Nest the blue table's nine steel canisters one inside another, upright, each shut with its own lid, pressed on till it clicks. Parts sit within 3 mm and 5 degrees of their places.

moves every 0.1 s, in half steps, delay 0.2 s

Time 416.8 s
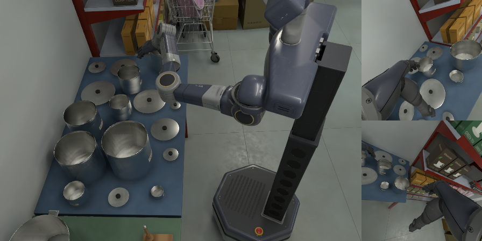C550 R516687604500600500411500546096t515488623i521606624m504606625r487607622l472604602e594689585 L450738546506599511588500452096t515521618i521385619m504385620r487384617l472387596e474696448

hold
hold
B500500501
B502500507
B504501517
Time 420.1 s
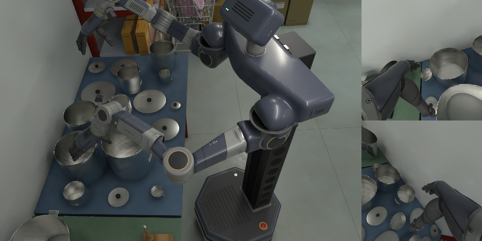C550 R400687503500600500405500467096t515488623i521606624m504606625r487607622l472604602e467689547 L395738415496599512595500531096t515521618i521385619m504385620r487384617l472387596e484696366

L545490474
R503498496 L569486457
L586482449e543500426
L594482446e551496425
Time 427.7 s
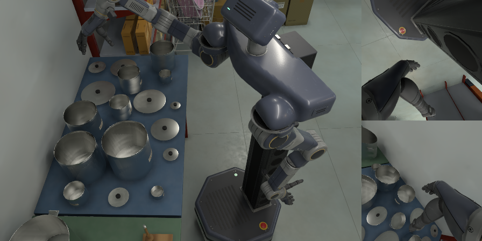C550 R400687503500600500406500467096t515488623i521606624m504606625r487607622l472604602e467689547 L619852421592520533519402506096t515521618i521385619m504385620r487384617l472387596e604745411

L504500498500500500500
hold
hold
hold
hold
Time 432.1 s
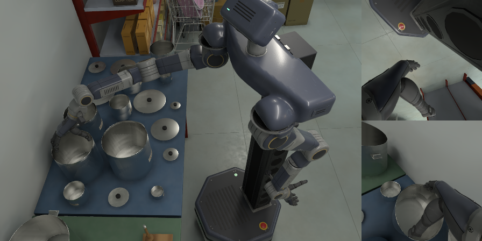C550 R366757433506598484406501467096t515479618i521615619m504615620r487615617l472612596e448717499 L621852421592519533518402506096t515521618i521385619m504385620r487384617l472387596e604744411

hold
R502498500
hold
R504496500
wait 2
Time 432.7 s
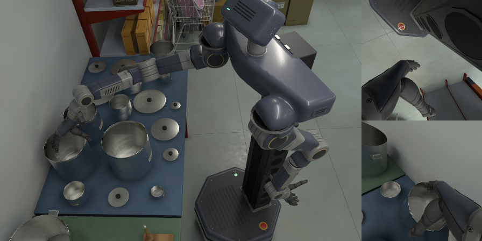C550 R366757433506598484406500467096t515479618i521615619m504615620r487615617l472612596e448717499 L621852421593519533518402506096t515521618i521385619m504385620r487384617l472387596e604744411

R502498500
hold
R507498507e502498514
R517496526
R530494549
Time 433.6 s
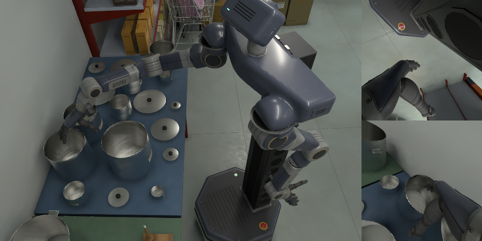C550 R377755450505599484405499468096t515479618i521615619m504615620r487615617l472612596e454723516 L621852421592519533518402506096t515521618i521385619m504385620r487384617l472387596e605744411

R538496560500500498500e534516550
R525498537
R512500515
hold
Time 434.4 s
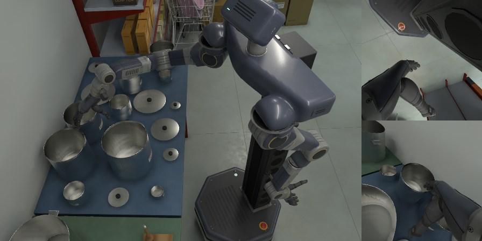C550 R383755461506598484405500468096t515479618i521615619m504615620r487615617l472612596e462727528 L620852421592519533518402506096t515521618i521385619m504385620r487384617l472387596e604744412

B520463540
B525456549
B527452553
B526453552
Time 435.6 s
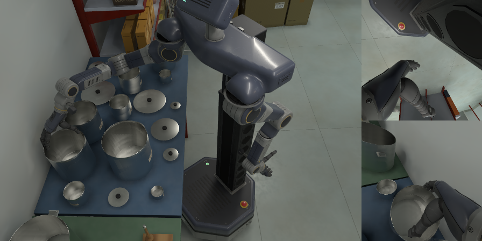C550 R356754438510599486417500444096t515479618i521615619m504615620r487615617l472612596e413727524 L595852463580519556516402511096t515521618i521385619m504385620r487384617l472387596e581744450

hold
hold
hold
hold
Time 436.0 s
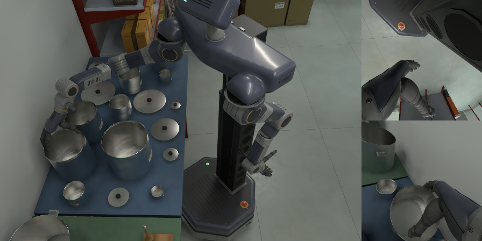C550 R354755439510598486417500444096t515479618i521615619m504615620r487615617l472612596e413727524 L594852464580519556515402511096t515521618i521385619m504385620r487384617l472387596e581744450

R504500498
R501506496
R501506496
R501504496500498500500
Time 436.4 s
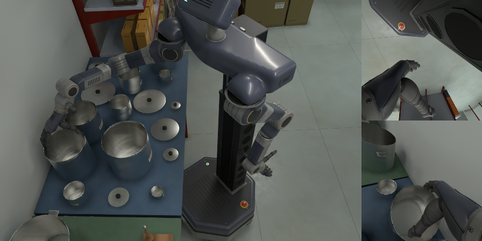C550 R355756438510598486417500444096t515479618i521615619m504615620r487615617l472612596e413727523 L594852464580519556515402511096t515521618i521385619m504385620r487384617l472387596e581744450

hold
hold
hold
R502518502
R502540502
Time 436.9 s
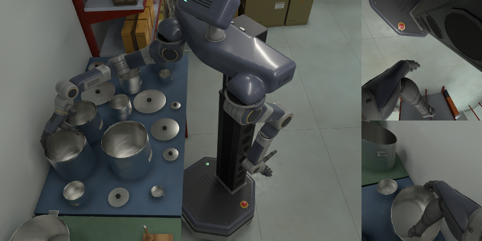C550 R355756437510598486418500443096t515479618i521615619m504615620r487615617l472612596e412727523 L594852464580519556515402511096t515521618i521385619m504385620r487384617l472387596e581744450

R502556502
R502560500
R502552500
R502540500e508512501
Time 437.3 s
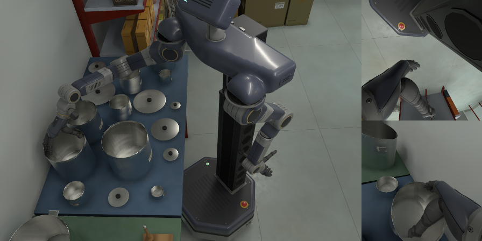C550 R354768438510598486418500443096t515479618i521615619m504615620r487615617l472612596e416733522 L594852464580519556515402511096t515521618i521385619m504385620r487384617l472387596e581744450

R504528500
R502518502
R502508502
hold
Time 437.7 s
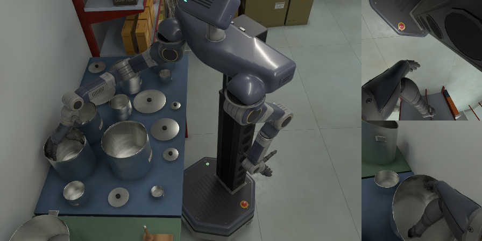C550 R354775438510598486418500443096t515479618i521615619m504615620r487615617l472612596e417735522 L594852464580519556515402511096t515521618i521385619m504385620r487384617l472387596e581744450

hold
R502498500t500499499i500503498m500503498r500503498l500502498
Rt502491495i500511491m500510492r500510492l499509492
Rt501485489i500511491m500514489r500514489l499509491
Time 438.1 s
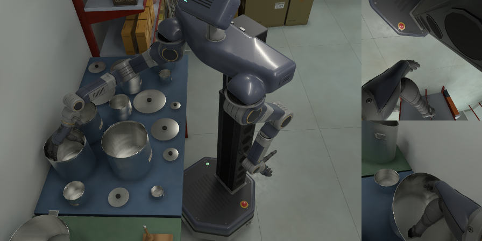C550 R354776438510598486418500443096t515478618i521616618m504616619r487617616l472613595e417735522 L594852464580519556515402511096t515521618i521385619m504385620r487384617l472387596e581744450

Rt499487489i500512490m500512490l498509491
Rt499490490r500507494l498507492
Rt501488488m500509494r500505496l498507492
Rt502485486i500504497m500509494l498506493
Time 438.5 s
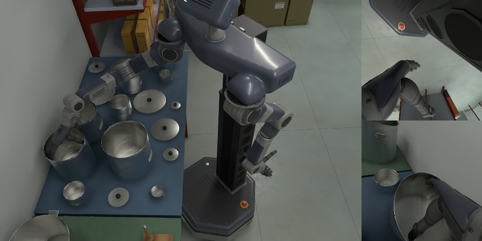C550 R354776438510598486418500443096t512476615i521627609m504625611r487628606l471621588e417736522 L594852464580519556515402511096t515521618i521385619m504385620r487384617l472387596e581744450

Rt504482484m500509494r500504497l498504495
Rt505480483i501504497m500510494l498505494
R504496501t506478482l498506492
R506496503t507476480i501505497m500511494r500504497
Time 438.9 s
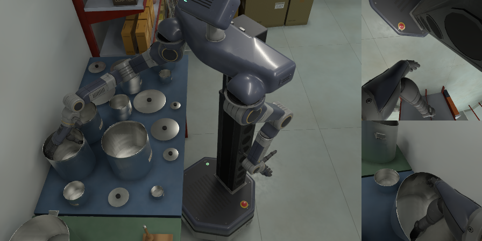C550 R354776438510598486418500443096t511476613i520628608m504626610r487629605l470622587e418736522 L594852464580519556515402511096t515521618i521385619m504385620r487384617l472387596e581744450

Rt508474477i501505496m500512493r501505497l498506491
Rt509472476r501505496l497507490
R502492500t509470473i501506496m501513492
R502490500t510469471r500505496l497508489
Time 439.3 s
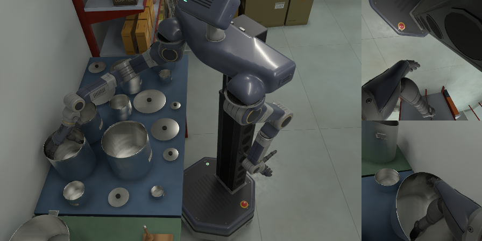C550 R355776438510598486418500443096t512476614i521628608m504627610r487629605l470622587e418736523 L594852464580519556515402511096t515521618i521385619m504385620r487384617l472387596e581744450

R502486500t510468470i502506496m501514491r500506496l497508488
R502482500t510468469
R504480500t511467467m500514490l496509487
R504482500i501507495m500515490
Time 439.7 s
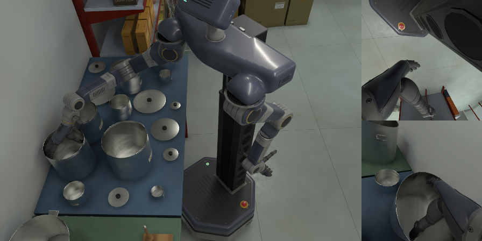C550 R355774438510598486418500443096t513476615i521628608m504627610r488629605l470622586e417735523 L594852464580519556515402511096t515521618i521385619m504385620r487384617l472387596e581744450

R502488502t512467467r499507495l496509487
Rt513467466m500516489
R502496500i502507495l496509486
Rt514466465m500516488r499507495l496510485
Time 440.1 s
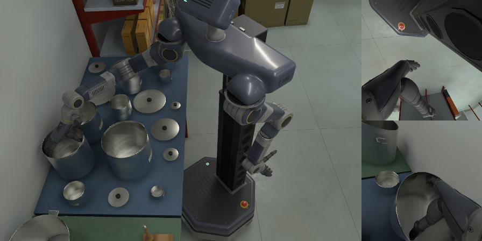C550 R355772438510598486418500443096t513477615i521629608m504628610r488630605l470622587e417735523 L594852464580519556515402511096t515521618i521385619m504385620r487384617l472387596e581744450

R504494500i502508494m500517488
R506486501l496510484
R508474501t513466464m499517487r499507495l495510483
R510460501
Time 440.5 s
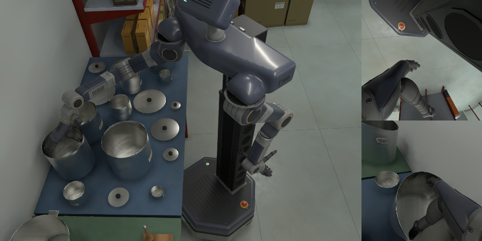C550 R355770438510598486418500443096t514477615i521629607m504629610r488630605l470623586e417734523 L594852464580519556515402511096t515521618i521385619m504385620r487384617l472387596e581744450

R514450500500498502500r498507495l495511482
R518438502l495511481e487474510
R522426501500498500500e483468508
R524414501m499516487e480464504
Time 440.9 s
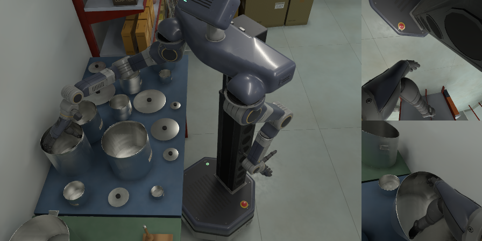C550 R358759438510599486418500442096t514478616i521630607m504630609r488631604l470623586e415731525 L594852464580519556515402511096t515521618i521385619m504385620r487384617l472387596e581744450

R526406499500496500500l495511481e478458501
R528400499500496500500l494511480e478454499
R532402500500496500500e477454497
R536410502500496500500e482456498
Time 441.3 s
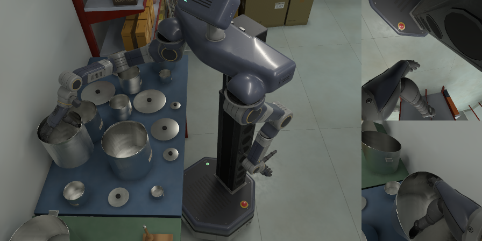C550 R363741438510598486419500441096t513479616i521630606m504630609r488632604l470624585e411722525 L594852464580519556515402511096t515521618i521385619m504385620r487384617l472387596e581744450

R542418501500496500500t514464463r499505496l494511480e486462500
R552430500500494500500i503505496e488466497
R563446500500492500500m500515488l494511479e492476501
R571460501500492500500r499504497e497484504
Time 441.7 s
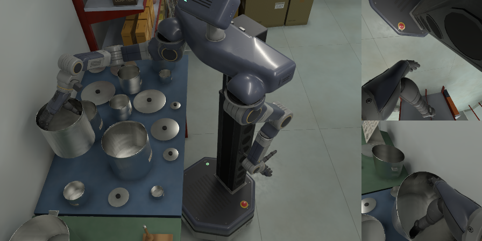C550 R374722438511598486422500437096t512479616i520631606m504631608r487632604l469624584e407714525 L594852464580519556515402511096t515521618i521385619m504385620r487384617l472387596e581744450

R577472503500492500500i504505497
R587486503500490500500l494510480
R593500503500490500500i504504497m500515489r499503497l494510481
R597508500502488500500i504504497
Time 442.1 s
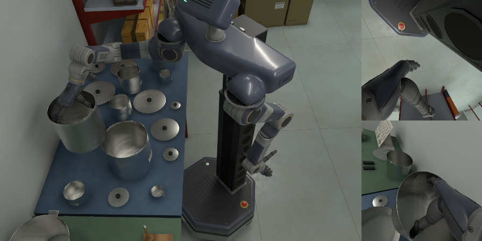C550 R389718438511598487426500433096t512479616i521631606m504631608r487632604l470624584e407713527 L594852464580519556515402511096t515521618i521385619m504385620r487384617l472387596e581744450

R597514500502488500500r499503498e502508502
R589514501500490500500t514464463m500514489
R577510503500492498500r499503498l494510480
R565508502500492498500r499502498
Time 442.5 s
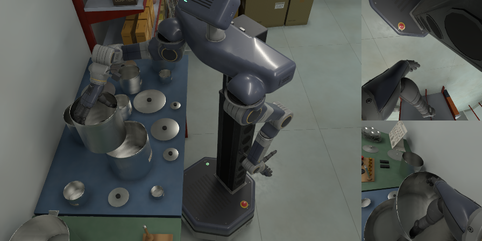C550 R410721438512599488431499427096t512479616i522630606m504631608r487632604l470624585e408715527 L594852464580519556515402511096t515521618i521385619m504385620r487384617l472387596e581744450

R553508502500494500500
R538504499500496500500i502504498r500502499
R526502501500496500500
R514500502t514464463i502503498m501514490l494511479
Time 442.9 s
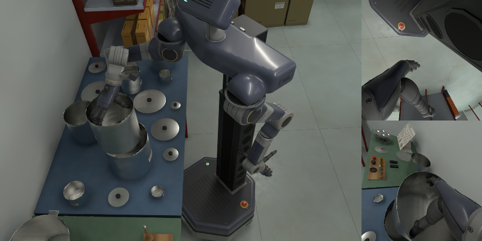C550 R421723438513598488434500424096t512479616i522630607m504631608r487632603l470624585e408717525 L594852464580519556515402511096t515521618i521385619m504385620r487384617l472387596e581744450

R506498501r500501499
Ri501503497l493511479
Rr500501499
hold
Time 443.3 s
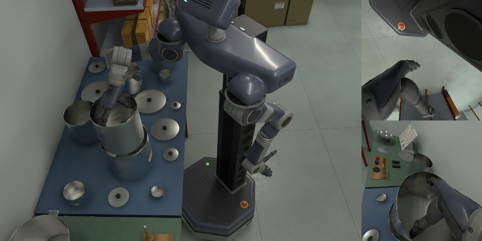C550 R423723438513598488435500424096t512479616i522630607m504631608r487632604l470624585e408717524 L594852464580519556515402511096t515521618i521385619m504385620r487384617l472387596e581744450

R502500502504500500500r500501500
R504506503506500497500
R504512501m501514490l493511478
R504516501i500503497
R502522502i500503498r500500499
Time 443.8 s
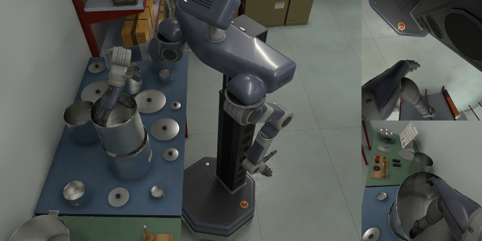C550 R423725439515598491435503424096t512479616i522630607m504630608r487632604l470624585e409718524 L594852464580519556515402511096t515521618i521385619m504385620r487384617l472387596e581744450

R502526502i499503498
R502530500e512518515
R502538500r500500501e516522518
R502558502m501513490r500499501e529540523
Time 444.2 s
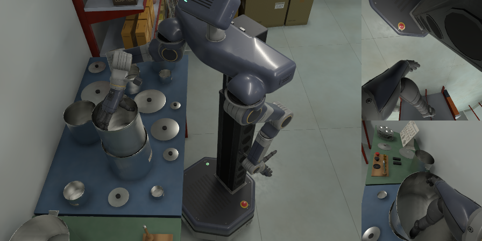C550 R423732439515598491435503424096t512479616i522630607m504630608r487631604l470624585e411722527 L594852464580519556515402511096t515521618i521385619m504385620r487384617l472387596e581744450

R502574502l492511478e540552527
R502580502i499503498e546552529
R502580500t515464464l492511478e548548528
R502580500e548542526
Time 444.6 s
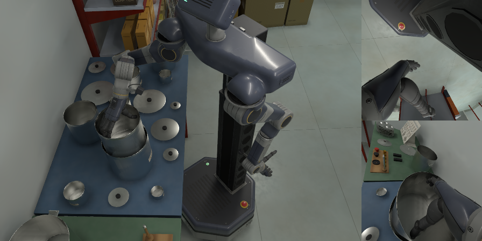C550 R423745439515598491436503424096t511479615i521630607m504630608r487631605l469624584e420733532 L594852464580519556515402511096t515521618i521385619m504385620r487384617l472387596e581744450

R502578502e547538524
R502570502l492511477e541530521
R502558500e532520516
R502544500m502513491
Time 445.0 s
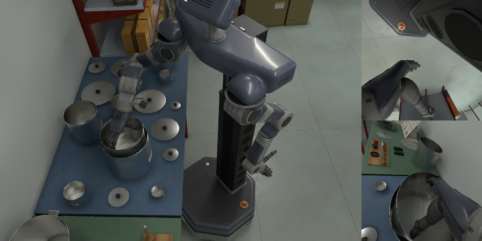C550 R423766439515598491436503424096t511479616i521630607m504630608r487630605l469624584e430742538 L594852464580519556515402511096t515521618i521385619m504385620r487384617l472387596e581744450

R502532502t515464464
R500522502
R500514500
R502510500i499502498
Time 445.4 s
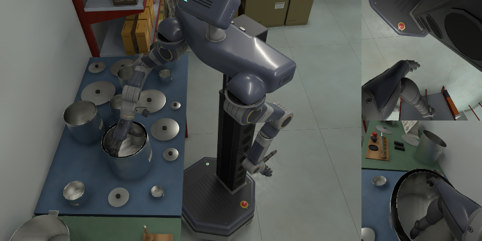C550 R423774439515598491436503424096t511479616i521630607m504630608r487630605l469624584e435744540 L594852464580519556515402511096t515521618i521385619m504385620r487384617l472387596e581744450

R502506500
Rl491511476
hold
Ri500502499
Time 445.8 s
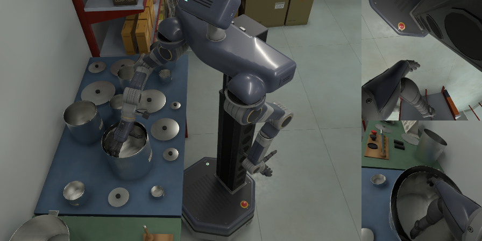C550 R423775439514598490435502424096t511479616i520630606m504630608r487630605l469624584e436745540 L594852464580519556515402511096t515521618i521385619m504385620r487384617l472387596e581744450

hold
Rt510475483i501497504m501503500r500496504l498505492
R498502498t506492498i501488510m501490509r500488510l502494507
R495504495t504497501i501487510m500488509l502491509
R495506493t503501502m500487509r500489508l502490509
R493500495i500494504m500493504l501496504
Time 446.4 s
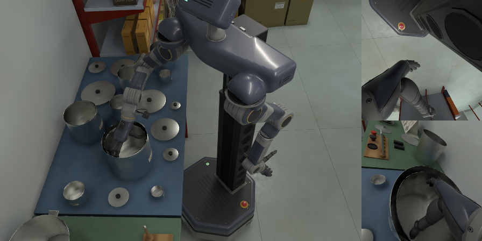C550 R423775439514599490435501424096t514476616i521624613m505626614r487623611l471621588e436745540 L594852464580519556515402511096t515521618i521385619m504385620r487384617l472387596e581744450

R496498499t500503502i500497501m500499500l500497503
Rt500509503i499491504m500496501
Rt500498498i500499501m500499501
Rt500500499i500502499m499500500
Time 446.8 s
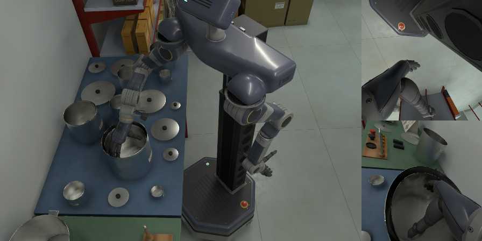C550 R422776438515598491435503424096t515479618i521615618m504617619r487616616l472614595e435745539 L594852464580519556515402511096t515521618i521385619m504385620r487384617l472387596e581744450

Rt500508502i500498501m500497501
Rt500499500i500501500m500500501
Rt500502501i500498501m500499501
Rt500494498i500503499m500502500
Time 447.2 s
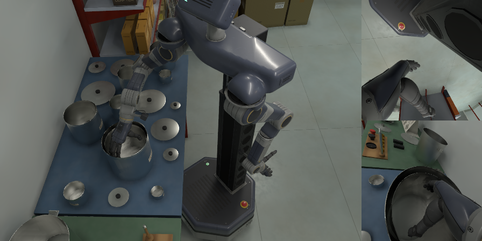C550 R422776438515598491435503424096t515485620i521612620m504614620r487615617l472612596e435745539 L594852464580519556515402511096t515521618i521385619m504385620r487384617l472387596e581744450

hold
R500500500
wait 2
R502500500
hold
R502496502t500504502i500494503m500494503r500495503l500496503
R505486507
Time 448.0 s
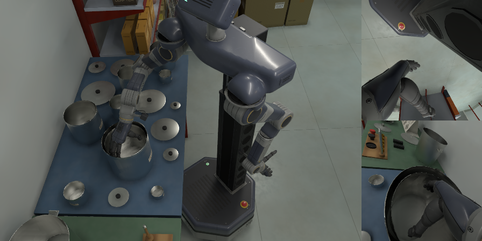C550 R422776438515598491435503424096t515479618i521615619m504615620r487615617l472612596e435745539 L594852464580519556515402511096t515521618i521385619m504385620r487384617l472387596e581744450

R505472507t500505503i500495503r500495503l500496503
R504460503i500496502m500495502r500495503l500496503
R502440500t500503502i500496502m500496502r500496502l500496503
R500416500t500503502e451468480
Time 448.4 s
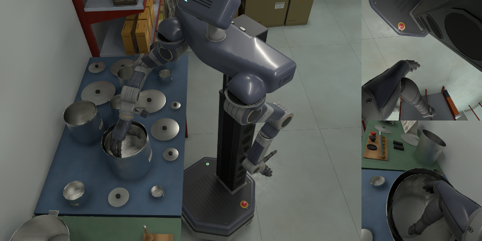C550 R422770439515598491435502424096t515484621i521609622m504609624r487610620l472608600e433743539 L594852464580519556515402511096t515521618i521385619m504385620r487384617l472387596e581744450

R498408502t500503501i501500500m500501500e445456477
R495410505t500513503i500494502m500497501e449454480
R484426514t500504502i500501500m500499501
R465452528t500499500i500500501m500499500
